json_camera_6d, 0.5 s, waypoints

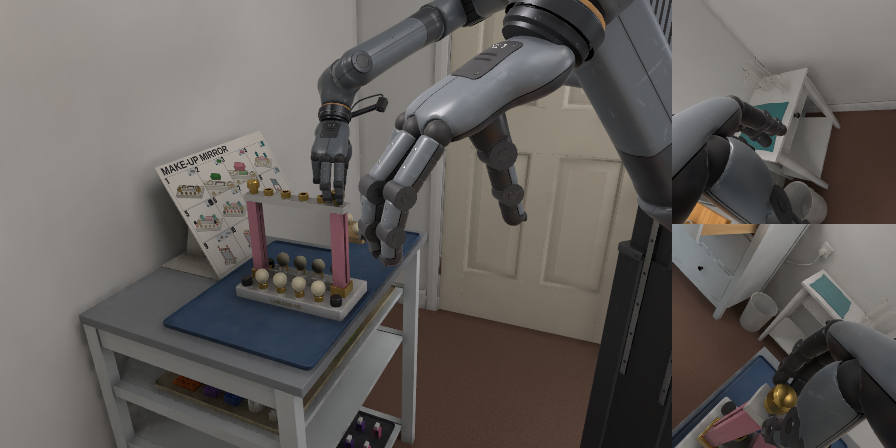R 4 -62 964, 4 92 40, -24 39 -89, 30, tips 16 24 123, 26 70 125, 6 70 124, -13 41 62. L 86 -3 382, 4 92 38, 96 -14 24, 96, tips 17 13 122, 29 -106 123, 6 -107 125, -18 -107 121. Camera 1346, -4 -92 -38
{"right": {"position": [0.004, -0.062, 0.964], "rotation": [0.970, 0.064, -0.236, -0.242, 0.394, -0.887], "gripper": 0.030, "thumb": [0.016, 0.024, 0.123], "index": [0.026, 0.070, 0.125], "middle": [0.006, 0.070, 0.124], "ring": [-0.013, 0.041, 0.062]}, "left": {"position": [0.086, -0.003, 0.382], "rotation": [-0.279, -0.359, 0.891, 0.960, -0.141, 0.243], "gripper": 0.096, "thumb": [0.017, 0.013, 0.122], "index": [0.029, -0.106, 0.123], "middle": [0.006, -0.107, 0.125], "ring": [-0.018, -0.107, 0.121]}}

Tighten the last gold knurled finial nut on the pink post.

{"right": {"position": [0.002, -0.060, 0.963], "rotation": [0.678, -0.309, 0.667, 0.734, 0.234, -0.638], "gripper": 0.022, "thumb": [0.016, 0.028, 0.123], "index": [0.026, 0.066, 0.125], "middle": [0.006, 0.066, 0.125], "ring": [-0.013, 0.041, 0.067]}, "left": {"position": [0.085, -0.003, 0.382], "rotation": [-0.279, -0.358, 0.891, 0.959, -0.142, 0.243], "gripper": 0.096, "thumb": [0.017, 0.013, 0.122], "index": [0.029, -0.106, 0.123], "middle": [0.006, -0.107, 0.125], "ring": [-0.018, -0.107, 0.121]}}
